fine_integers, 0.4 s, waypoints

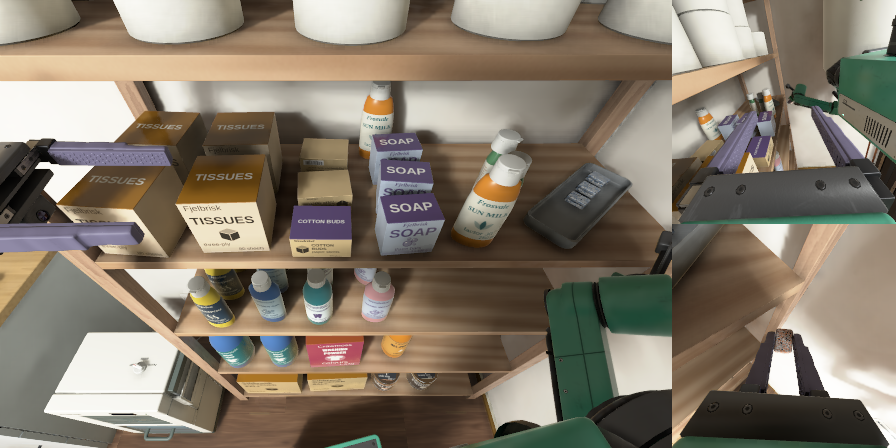R 245 -572 290, 20 -79 -58, -87 -42 27, 26. L 348 109 563, -13 -99 -7, -99 13 -7, 80. Camera 128 -16 735, 64 -14 -75, -21 -98 0
24542,-57225,28987,20369,-10917,8054,2561,34789,10898,56280,11188,-13732,11359,8000

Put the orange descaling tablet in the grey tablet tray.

25978,-57298,37898,21886,-11768,8024,2176,34768,10869,56306,11187,-13748,11365,8000
